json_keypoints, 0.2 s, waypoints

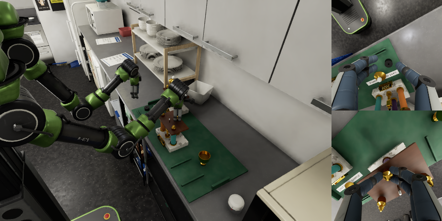R 677 2 1158, 0 -1 -100, -52 -85 0, 13, tips 0 -16 144, 12 14 145, -12 14 146. L 567 342 1142, 0 0 -100, 55 84 0, 39, tips 0 28 145, 12 -28 147, -12 -28 146. Base. Camera 241 -701 1856, 36 70 -62, 89 -46 -1
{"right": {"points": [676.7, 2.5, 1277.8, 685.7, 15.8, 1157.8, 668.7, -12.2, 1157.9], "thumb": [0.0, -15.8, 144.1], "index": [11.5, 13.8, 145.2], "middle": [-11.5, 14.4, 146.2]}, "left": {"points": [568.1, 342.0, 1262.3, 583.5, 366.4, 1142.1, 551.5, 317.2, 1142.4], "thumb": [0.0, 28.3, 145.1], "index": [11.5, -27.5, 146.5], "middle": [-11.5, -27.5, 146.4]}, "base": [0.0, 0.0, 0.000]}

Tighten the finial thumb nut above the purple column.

{"right": {"points": [676.8, 2.7, 1278.9, 683.9, 9.8, 1158.8, 670.2, -6.1, 1158.9], "thumb": [0.0, 8.1, 132.1], "index": [11.5, -2.2, 139.2], "middle": [-11.5, -6.6, 136.3]}, "left": {"points": [567.3, 342.4, 1262.2, 582.7, 366.6, 1142.1, 550.7, 317.9, 1142.3], "thumb": [0.0, 28.4, 145.0], "index": [11.5, -27.7, 146.4], "middle": [-11.5, -27.5, 146.1]}, "base": [-0.1, 0.1, 0.000]}
